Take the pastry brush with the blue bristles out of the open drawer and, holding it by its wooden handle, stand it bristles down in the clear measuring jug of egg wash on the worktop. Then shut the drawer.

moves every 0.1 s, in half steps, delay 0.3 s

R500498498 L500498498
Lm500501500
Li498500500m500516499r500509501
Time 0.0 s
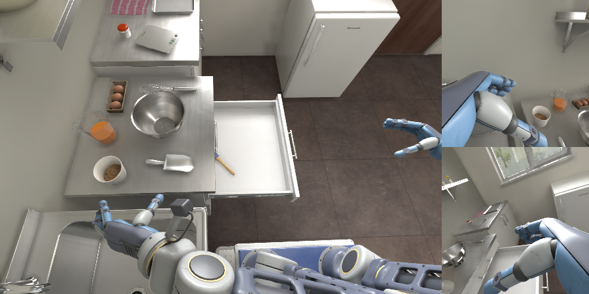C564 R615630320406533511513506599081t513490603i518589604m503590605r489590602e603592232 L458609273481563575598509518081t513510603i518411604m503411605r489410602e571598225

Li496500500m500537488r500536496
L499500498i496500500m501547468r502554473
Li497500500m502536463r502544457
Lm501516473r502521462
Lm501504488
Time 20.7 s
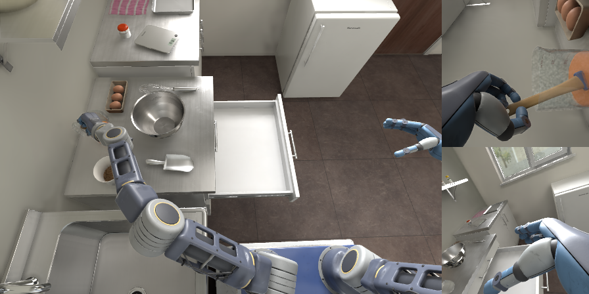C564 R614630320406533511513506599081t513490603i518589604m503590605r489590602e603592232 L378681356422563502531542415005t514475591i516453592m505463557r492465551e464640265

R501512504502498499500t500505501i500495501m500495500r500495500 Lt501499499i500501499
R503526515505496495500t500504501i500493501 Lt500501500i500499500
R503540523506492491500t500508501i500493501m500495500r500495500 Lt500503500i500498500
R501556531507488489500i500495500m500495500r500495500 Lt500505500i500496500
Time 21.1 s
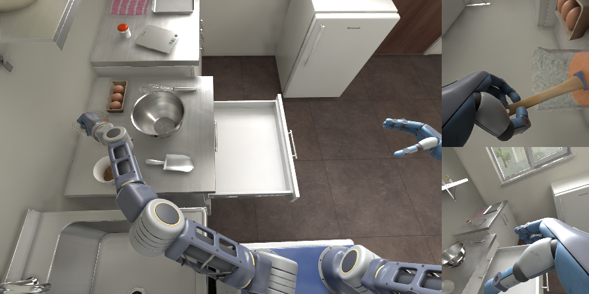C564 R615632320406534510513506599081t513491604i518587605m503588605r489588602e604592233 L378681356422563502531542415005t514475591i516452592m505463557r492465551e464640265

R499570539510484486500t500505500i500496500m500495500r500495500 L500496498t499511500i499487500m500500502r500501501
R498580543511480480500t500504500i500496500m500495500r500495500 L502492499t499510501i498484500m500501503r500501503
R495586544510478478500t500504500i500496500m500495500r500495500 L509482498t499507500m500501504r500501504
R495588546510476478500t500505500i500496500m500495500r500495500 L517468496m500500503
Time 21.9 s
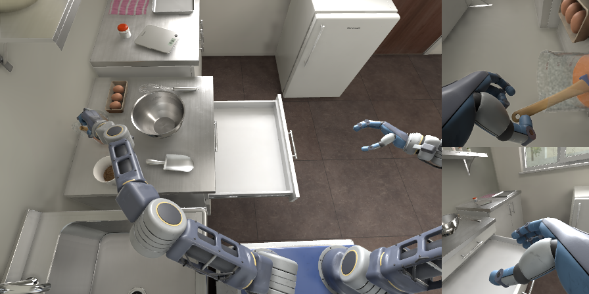C564 R614667339419557490482492598057t513504605i518573605m503575605r490575602e620596262 L383673355422563502531542415025t513487591i514435592m505464561r492466555e467635264

R498588543514476483500t500504500i500495500m500495500r500495500 L551444467e537442466
R500588543516476483500t500504500i500495500m500495500r500495500 L552446465e542442465
R502588544518476486500t500504500i500495500m500495500r500495500 L552450465e545446466
R504588544517476488500t500504500i500495500m500495500r500495500 L549454467e546452470
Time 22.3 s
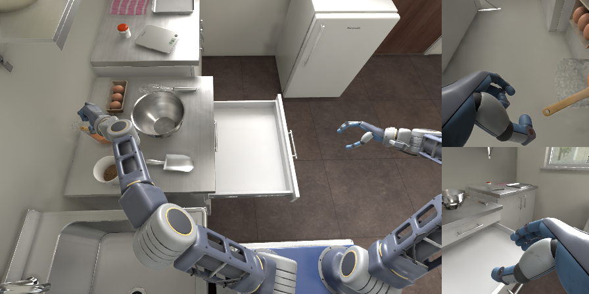C564 R614685347429568482464487592048t513508605i518568605m503569605r490569602e628605280 L392661351422563502531542415025t513487591i514435592m505464562r492466555e474622257

R504588542519476488500t500504500i500495500m500495500r500495500 L540460471e541462477
R504586542523478489500t500504500i500494500m500495500r500495500 L526472478
R505588540525478490500t500504500i500494500m500495500r500495500 L515486489
R507588541525480492500t500505500i500494500m500495500r500495500
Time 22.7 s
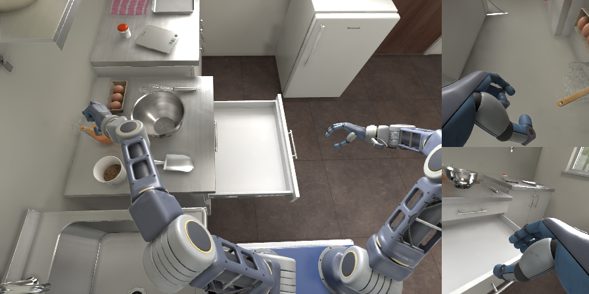C564 R615708359441578480443478579036t513513605i517562605m504563605r490562602e634619296 L403651343422563502531542415025t513487591i514435592m505464562r492466555e484611250

R507588539527480492500t500505500i500494500m500495500r500495500
R507588539529482493500t500505500i500494500m500495500r500495500
R505590538530484495500t500505500i500494500m500495500r500495500
R506590536531484493500t500505500i500494500m500495500r500495500
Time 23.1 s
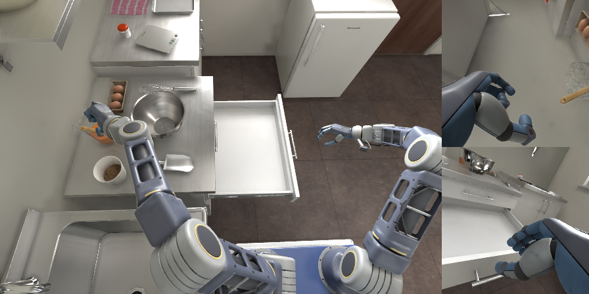C564 R616728368449585487430468563024t513519605i517554606m504556605r490556602e639636308 L404650343422563502531542415025t513487591i514435592m505464562r492466555e486610249

R504590536531484493500t500505500i500494500m500495500r500495500
R500592535529484493500t500505500i500494500m500495500r500495500
R494592532529486493500t500506500i500493500m500495500r500495500
R487586528527486492500t500506500m500495500r500495500e491586520
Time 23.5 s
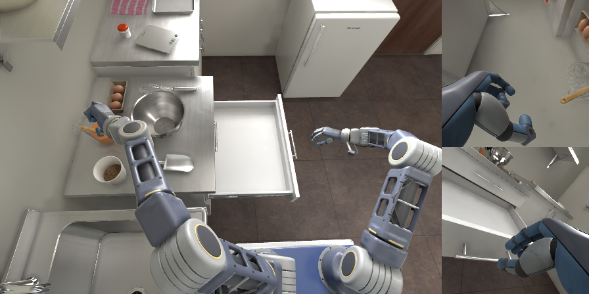C564 R617746376454589499422460548014t513524605i517548606m504551605r490551602e644656315 L404650343422563502531542415025t513487591i514435592m505464562r492466555e486610249

R481574520520490493500t500506500m500495500r500495500e483572519
R476560513512492493500t500506500m500495500r500496500
R476542506507496496500t500506500
R479526501t500505498i500499499m500499499
